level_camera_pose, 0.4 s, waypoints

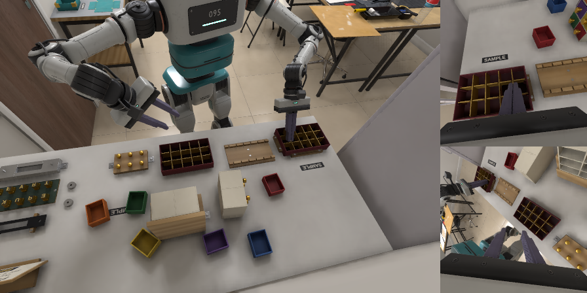R -136 521 448, 46 82 34, -66 57 -49, 44. L 322 706 526, 11 84 -53, -98 0 -20, 1. Base. Camera 744, 4 83 56, 100 -5 0
R466630362546582534434557451044 L580676382511584447402500480001 B500500500

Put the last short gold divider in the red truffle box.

L581676381511584447402500480024
